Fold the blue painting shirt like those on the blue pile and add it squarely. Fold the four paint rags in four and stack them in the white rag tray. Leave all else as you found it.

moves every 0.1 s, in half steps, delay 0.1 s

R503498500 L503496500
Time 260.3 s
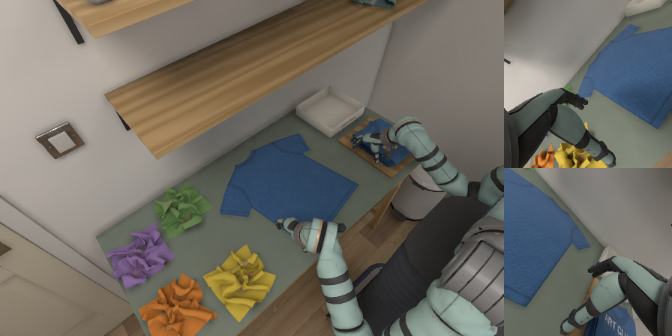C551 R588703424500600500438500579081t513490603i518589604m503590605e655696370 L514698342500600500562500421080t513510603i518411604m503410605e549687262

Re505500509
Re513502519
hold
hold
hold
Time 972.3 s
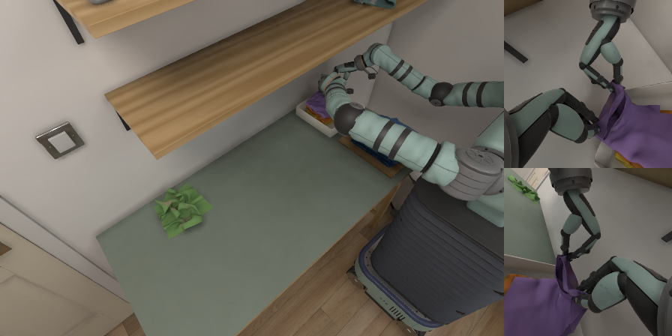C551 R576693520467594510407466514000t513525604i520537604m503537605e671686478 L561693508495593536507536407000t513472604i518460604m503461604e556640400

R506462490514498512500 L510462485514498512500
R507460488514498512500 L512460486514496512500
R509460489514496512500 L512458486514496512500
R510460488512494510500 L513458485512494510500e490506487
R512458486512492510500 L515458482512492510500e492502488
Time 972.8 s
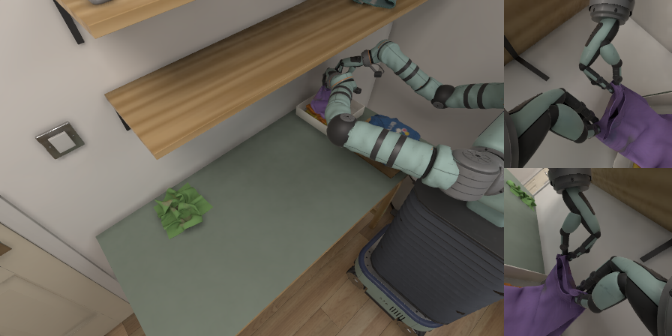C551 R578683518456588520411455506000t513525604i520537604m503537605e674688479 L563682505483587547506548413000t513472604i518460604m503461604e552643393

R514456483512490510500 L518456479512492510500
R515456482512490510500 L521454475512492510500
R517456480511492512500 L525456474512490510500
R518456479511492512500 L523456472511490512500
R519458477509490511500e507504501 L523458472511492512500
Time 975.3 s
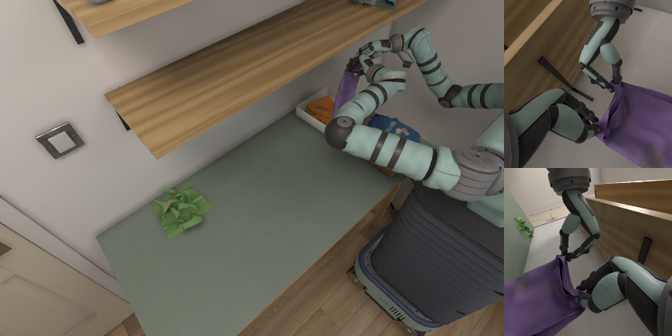C551 R589656502433570524426438475000t513526604i520537604m503537605e683691482 L578656487455569557511567427000t513472604i518460604m503461604e549641390

hold
hold
hold
hold
R500504497 L501504498
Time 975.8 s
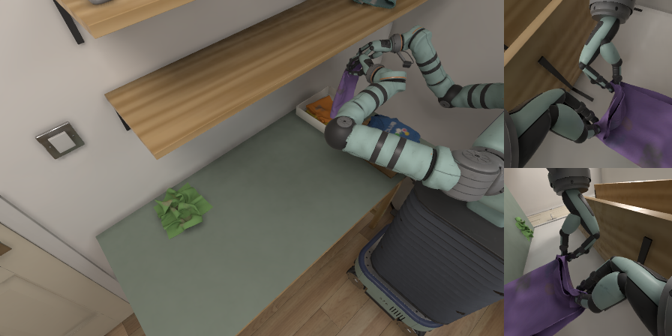C551 R589656502433570524426438475000t513526604i520537604m503537605e683691482 L578656487455569557511567427000t513472604i518460604m503461604e549641390

R500514497498500499500 L501514498
R500520500 L501520498498500499500
R499522502500500497500 L499524502
R496522505500502497500 L495522506498502499500
R492520509497504497500 L491518511497504497500
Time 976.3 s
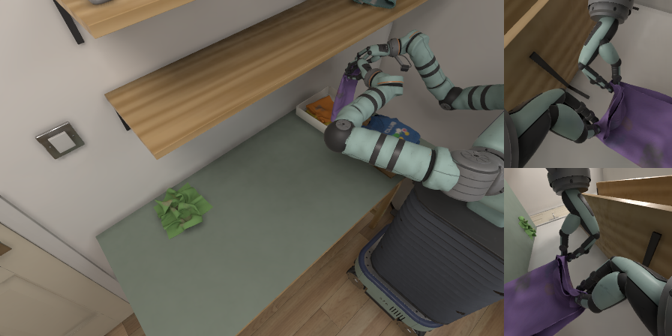C551 R589662503435572524424439476000t513526604i520537604m503537605e684693480 L578662488456570556512566426000t513472604i518460604m503461604e549645390

R486514517497506497500 L483512517498506496500
R481510526500506497500 L477510525500506497500e498494496
R477510530500506497500 L474510531498506499500
R478510529497508497500e475490495 L476508532497506497500
R480510527497508497500 L478510529497506497500
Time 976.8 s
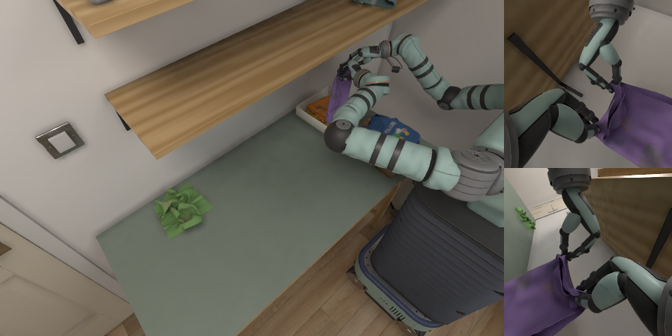C551 R583667510438574526422441482000t513526604i520537604m503537605e680691479 L571666495461572557509564424000t513472604i518460604m503461604e550644390

R481510526498506499500 L478510526500506497500
R482510524498506499500 L478510526500506497500
R482512524500506497500 L478510526498506499500
R481512526500506497500 L481510526498506499500
R482510527498506499500 L482510527497506497500
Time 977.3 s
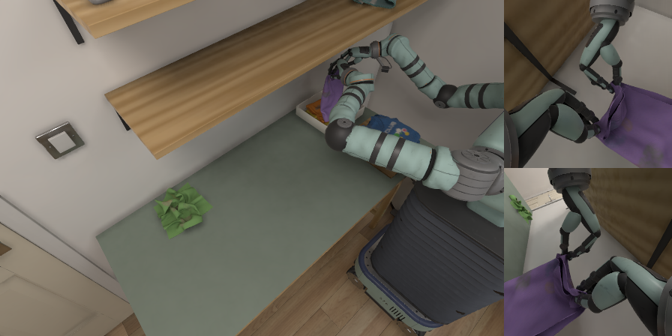C551 R577671518441576528419442488000t513526604i520537604m503537605e675688479 L565670503466574558506563423000t513472604i518460604m503461604e551645392

R484510526497506497500 L480510527497504497500
R484510526497506497500 L481510526500504497500e511498517
R481512526498506499500 L481512526500506497500
R481512526500504497500 L478512526498504499500
R480512527498504496500 L478510529497504497500
